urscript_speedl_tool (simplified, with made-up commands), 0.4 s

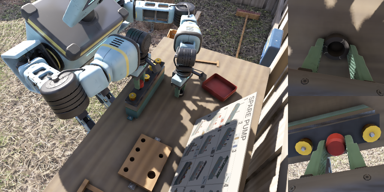R -23 643 603, 0 100 0, -47 0 -88, 31. L 163 765 661, 0 100 0, -62 0 -79, 41. Base. Camera 784, -1 77 64, 100 1 0

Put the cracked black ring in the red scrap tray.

right: speedl(in_tool([0.000, 0.000, 0.010, 0.00, 0.00, -0.01]), a=5)
right: rq_move(255)
left: speedl(in_tool([0.000, 0.000, 0.000, 0.00, 0.00, 0.00]), a=5)
left: rq_move(184)
set_base([0.000, 0.000, 0.000])
